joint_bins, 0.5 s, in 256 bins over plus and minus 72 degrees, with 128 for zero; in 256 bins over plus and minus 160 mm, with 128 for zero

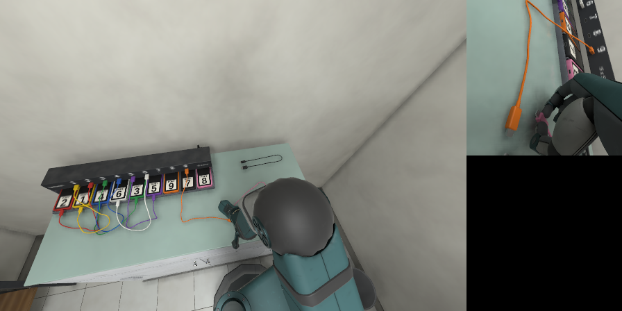R joints -86 42 132 -38 -36, 96 459 5, 36 16 -92, -41 91 0, 1, tips 17 34 106, 19 57 107, 7 44 69. Torso joints 863. Base. Head 60 55. Camera -24 236 784, 29 50 -82, 87 -50 0

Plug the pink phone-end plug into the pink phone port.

127 131 117 135 128 0 127 122 132 127 133 132 128 128 124 128 128 128 128 128 128
